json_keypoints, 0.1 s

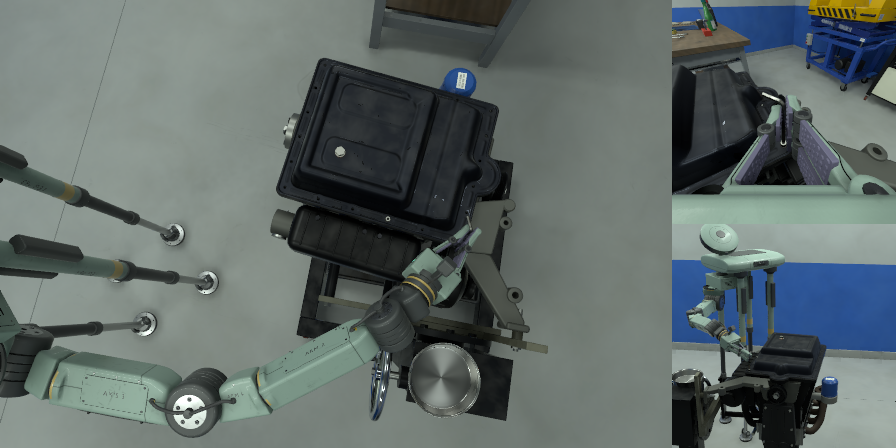R 515 831 1021, -19 93 -32, 98 20 0, 4. Camera 476 552 1885, -14 9 -99, 56 83 0
{"arm": {"points": [537.1, 719.3, 1059.4, 503.1, 828.4, 1020.8, 526.5, 833.0, 1020.7]}}

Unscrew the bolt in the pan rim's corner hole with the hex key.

{"arm": {"points": [524.1, 718.0, 1060.7, 503.4, 830.1, 1022.0, 523.3, 832.0, 1021.9]}}
